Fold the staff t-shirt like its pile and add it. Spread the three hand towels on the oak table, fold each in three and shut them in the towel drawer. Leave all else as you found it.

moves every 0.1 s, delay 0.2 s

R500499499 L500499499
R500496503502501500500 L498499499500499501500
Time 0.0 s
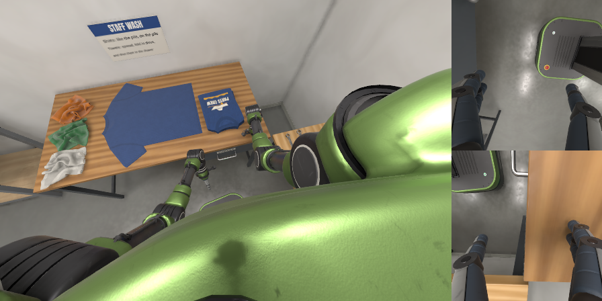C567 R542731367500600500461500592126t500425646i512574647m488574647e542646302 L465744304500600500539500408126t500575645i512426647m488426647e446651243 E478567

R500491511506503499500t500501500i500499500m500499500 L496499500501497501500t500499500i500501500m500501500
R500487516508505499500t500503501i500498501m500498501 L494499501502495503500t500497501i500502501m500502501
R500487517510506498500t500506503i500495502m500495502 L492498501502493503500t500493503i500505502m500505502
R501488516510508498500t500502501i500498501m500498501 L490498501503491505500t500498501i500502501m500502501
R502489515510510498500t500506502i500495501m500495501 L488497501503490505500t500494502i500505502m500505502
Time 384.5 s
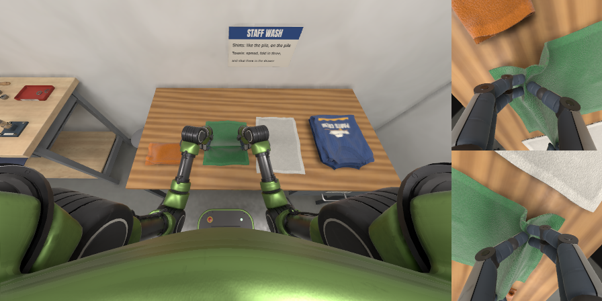C563 R522685354500600505549505413000t500493642i512509644m488509644e552654255 L472685353500600505546495589002t500509642i512490644m488490644e446654253 E500563

R500452487504497499500 L499452486505503500500
R500452486504497499500 L500453485505503501500
R500453485505497499500 L500453485505503501500
R500453484505497500500 L500453484505503501500
R500453484505497500500 L500453484505503500500
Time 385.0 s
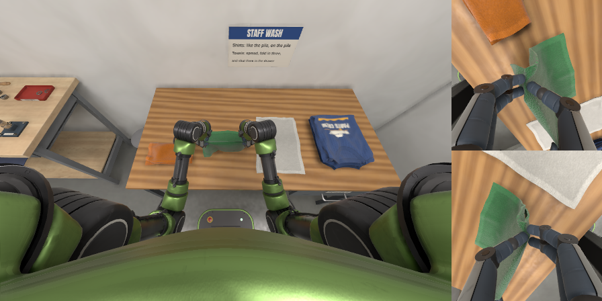C563 R522665349500599512552510415000t500493642i512509644m488509644e552654255 L472665348500599513550489586002t500509642i512490644m488490644e446654253 E500563

R500454483505497500500 L500454484505503500500
R500456484505497499500 L500456484505503501500
R500461485505497499500 L500461485505503501500
R501466487504497499500 L500466487504503501500
R501473490503498500500 L500473489503503500500
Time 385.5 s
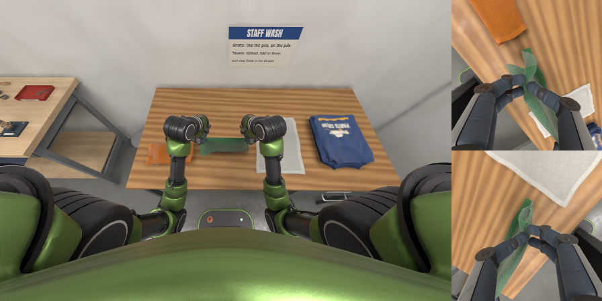C563 R522646343500598520556517419000t500493642i512509644m488509644e551653257 L472646342500598520554483583002t500509642i512490644m488490644e446653255 E500563

R501480492502498500500 L500479492502502500500
R500487495 L499487494
hold
hold
L500499499
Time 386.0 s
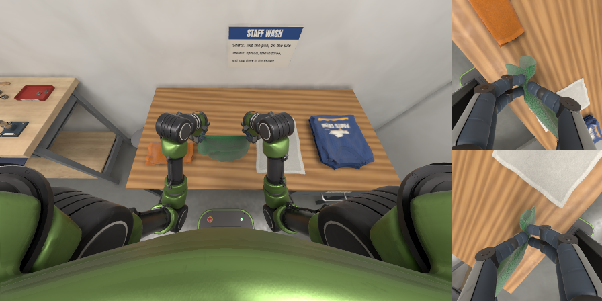C563 R523637340499597524558520421000t500493642i512508644m488509644e550653260 L472637339500597524556480580002t500509642i512490644m488490644e448653259 E500563

hold
hold
hold
hold
hold
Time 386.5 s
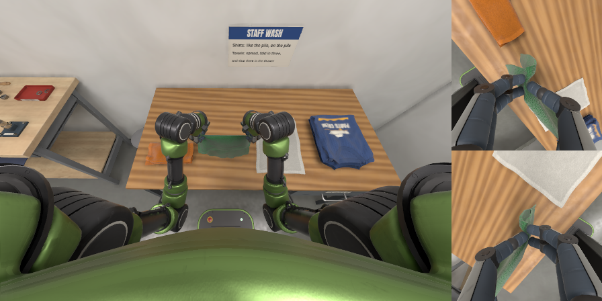C563 R523636340499597524559519421000t500493642i512508644m488509644e550653261 L472636339500597524556480580002t500509642i512490644m488490644e448653259 E500563

hold
hold
hold
hold
hold
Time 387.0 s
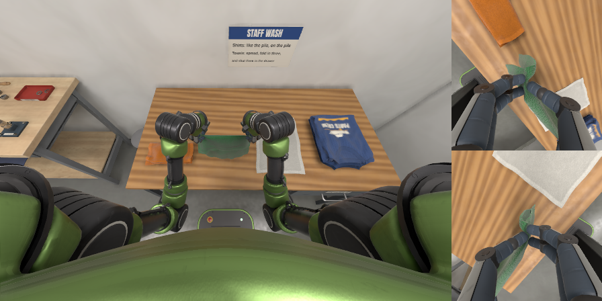C563 R523636340499597524559519421000t500493642i512508644m488509644e550653261 L472636339500597524556480580002t500509642i512490644m488490644e448653259 E500563

hold
hold
hold
hold
hold
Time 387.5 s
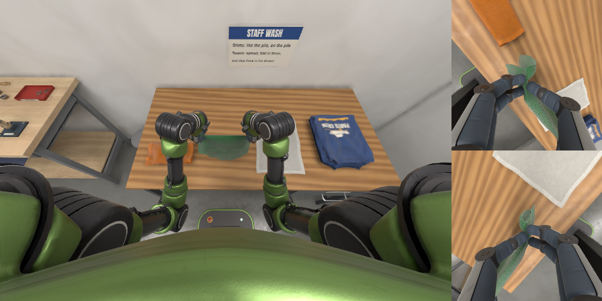C563 R523636340499597524559519421000t500493642i512508644m488509644e550653261 L472636339500597524556480580002t500509642i512490644m488490644e448653259 E500563

hold
hold
hold
hold
hold
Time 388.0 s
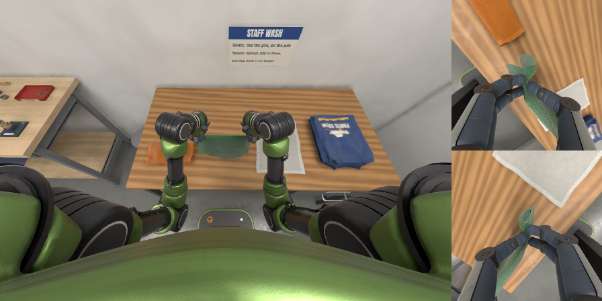C563 R523636340499597524559519421000t500493642i512508644m488509644e550653261 L472636339500597524556480580002t500509642i512490644m488490644e448653259 E500563

hold
hold
hold
hold
hold
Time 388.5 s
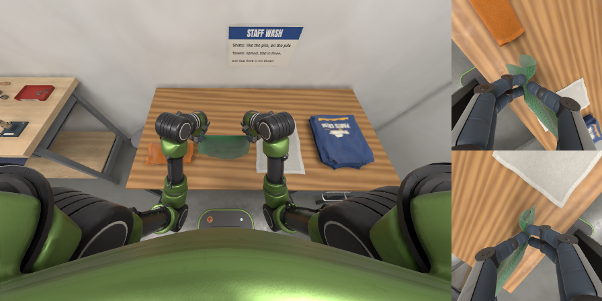C563 R523636340499597524559519421000t500493642i512508644m488509644e550653261 L472636339500597524556480580002t500509642i512490644m488490644e448653259 E500563

hold
hold
hold
hold
hold
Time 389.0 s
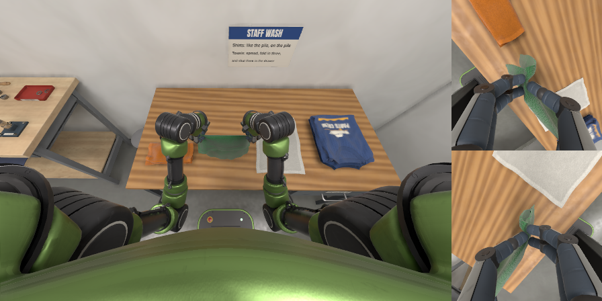C563 R523636340499597524559519421000t500493642i512508644m488509644e550653261 L472636339500597524556480580002t500509642i512490644m488490644e448653259 E500563

hold
hold
hold
hold
hold
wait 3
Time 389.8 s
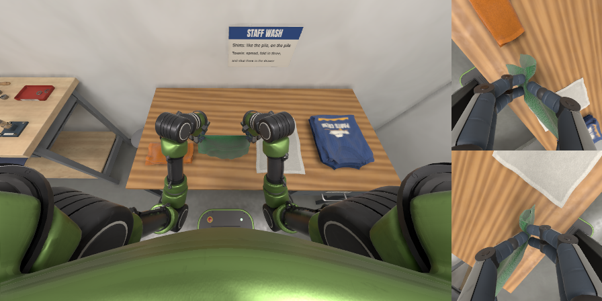C563 R523636340499597524559519421000t500493642i512508644m488509644e550653261 L472636339500597524556480580002t500509642i512490644m488490644e448653259 E500563

hold
R500500502 L500501502
R500502505500501500500 L500502506
R500504510 L500504511500499500500
R500505514499502500500 L500505515499499500500
R500507519 L500507518498498500500
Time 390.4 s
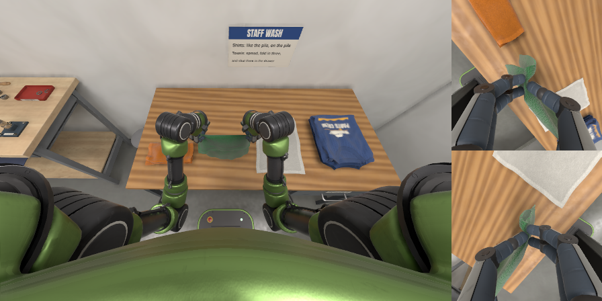C563 R523637340499597524558519421000t500493642i512508644m488509644e549653261 L472637340500597524556480580002t500509642i512490644m488490644e448653260 E500563

R500508522498502500500 L500508522
R500510525498502500500 L500510524498498499500
R500512526498502501500 L500512526498498499500
R500513527499502501500 L499513527
R501514527499502501500 L500513527499498500500
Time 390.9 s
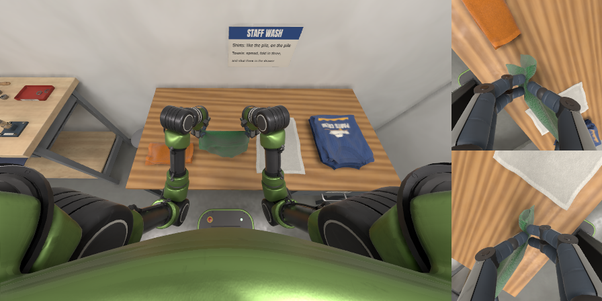C563 R522640348500598521556517419000t500493642i512508644m488509644e549652266 L472640348500598521554482582002t500509642i512490644m488490644e449652264 E500563

R500514527499502500500m500486494 L500514527499498500500
R500515527498502500500 L500515527498498500500
R500516526498502500500 L500516526498498500500
R500517525499502501500 L500517525499498499500
R500519523499502501500 L500519523499498499500
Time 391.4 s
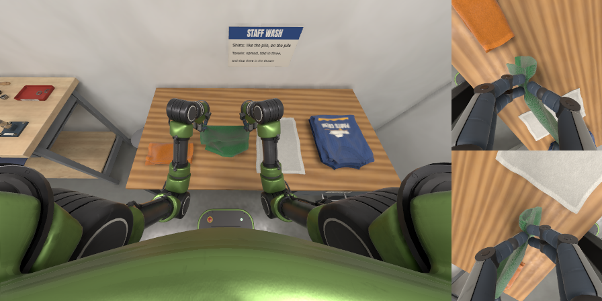C563 R522646360500598518554516417000t500493642i512508644m488509644e548650272 L472646359500598518552484584002t500509642i512490644m488490644e449650270 E500563

R500520522499502500500 L500520522499498499500
R500521521499503500500 L500521521499497500500
R500523520 L500523520
R500523517500502501500i500486494 L500524517500498500500
R500522514500502501500 L499523514500498500500i500514494
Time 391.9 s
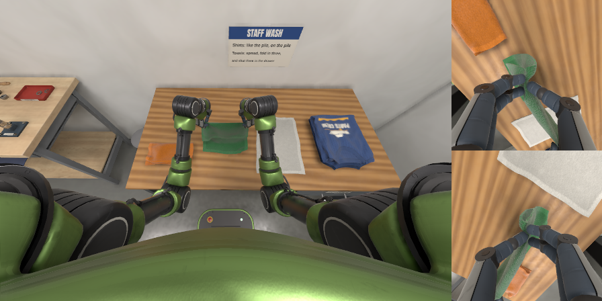C563 R522654370500599516551514415000t500493642i512508644m488509644e547649276 L472654369500599516549486586002t500509642i512490644m488490644e449649275 E500563

R501520511499502500500 L499520511499498499500
R501518509 L500518509
R500515506499501500500 L500515506
R500512504 L500512504500499500500
R500507502
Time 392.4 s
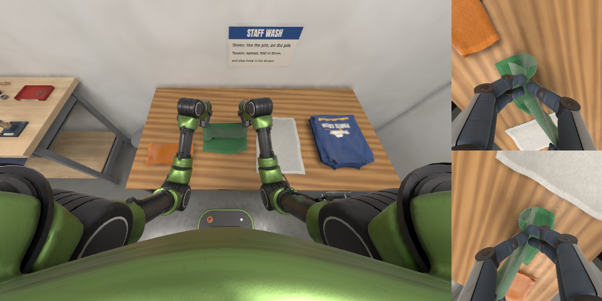C563 R522663376500599514549512414000t500493642i512508644m488509644e547648277 L472663376500599514546487588002t500509642i512490644m488490644e449649276 E500563

L500503500
hold
hold
hold
hold
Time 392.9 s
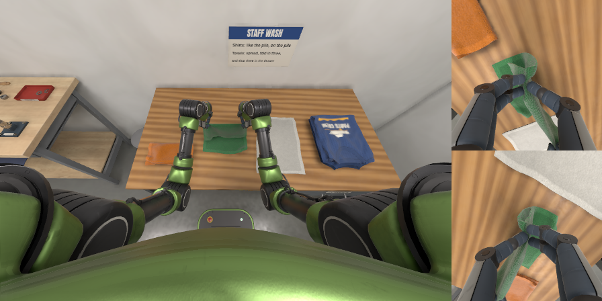C563 R522667378500599514548512413000t500493642i512508644m488509644e547648277 L472667377500599514546487588002t500509642i512490644m488490644e449649275 E500563

hold
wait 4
R500500501 L500500501
R500501504500501500500 L500501504
R500503507 L500503507500499500500
R500505509 L500504510
